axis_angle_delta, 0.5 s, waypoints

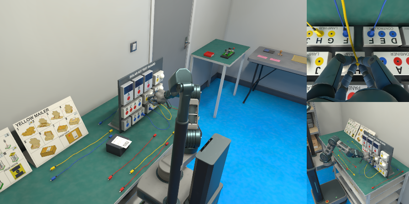R 524 -426 191, 83 3 -55, 37 72 59, 12, tips 0 -15 158, 12 0 159, 0 16 158, -16 0 158. Base. Camera -443 914 1214, 49 -69 -53, -80 -60 4

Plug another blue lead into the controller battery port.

position: -0.2 -0.1 0.1; rotation: 0.08 0.43 -0.90 0.2; gripper: 4.1; thumb: 0.0 -1.5 -0.1; index: 1.5 0.0 -0.1; middle: 0.0 1.4 0.0; ring: -1.5 0.0 0.0
base: 0.0 0.0 -0.1
